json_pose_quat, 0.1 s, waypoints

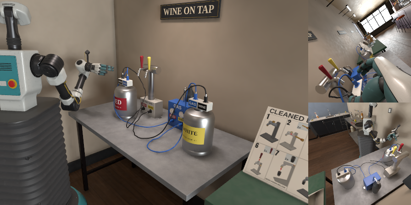R 429 -382 1089, 38 -90 -23, -89 -42 17, 60, tips 15 9 125, 23 84 125, 6 84 125, -10 40 66, -21 39 59. Base. Camera -1074 -841 1363, 94 10 -32, 11 -99 1
{"arm": {"position": [0.429, -0.382, 1.089], "rotation": [0.387, 0.688, -0.376, 0.484], "gripper": 0.060, "thumb": [0.015, 0.009, 0.125], "index": [0.023, 0.084, 0.125], "middle": [0.006, 0.084, 0.125], "ring": [-0.010, 0.040, 0.066], "little": [-0.021, 0.039, 0.059]}, "base": [0.000, 0.000, 0.000]}

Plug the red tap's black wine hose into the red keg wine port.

{"done": true}
